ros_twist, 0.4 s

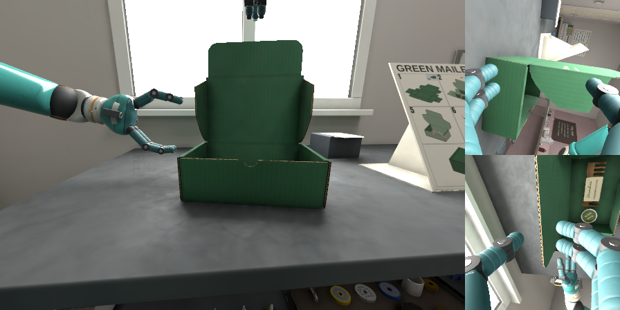R 612 2 349, 32 0 -95, -95 2 -32, 36, tips 0 -30 145, 12 23 146, -12 23 146. L 619 191 121, 21 -95 -21, 12 -19 98, 100, tips 0 59 145, 12 -58 147, -12 -58 146. Base. Camera 190 9 153, 97 9 -23, 9 -100 0

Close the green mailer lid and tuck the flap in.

right_twist: {linear: {x: 0.025, y: -0.001, z: 0.007}, angular: {x: 0.00, y: -0.02, z: 0.00}}
right_gripper: {position: 0.035}
right_thumb: {thumb_x: 0.000, thumb_y: 0.000, thumb_z: 0.000}
right_index: {index_x: 0.000, index_y: 0.004, index_z: 0.002}
right_middle: {middle_x: 0.000, middle_y: 0.008, middle_z: 0.002}
left_twist: {linear: {x: 0.073, y: -0.018, z: -0.015}, angular: {x: -0.42, y: -0.39, z: 0.03}}
left_gripper: {position: 0.100}
left_thumb: {thumb_x: 0.000, thumb_y: 0.000, thumb_z: 0.000}
left_index: {index_x: 0.000, index_y: 0.000, index_z: 0.000}
left_middle: {middle_x: 0.000, middle_y: 0.000, middle_z: 0.000}
cmd_vel: {linear: {x: 0.000, y: 0.000}, angular: {z: 0.000}}
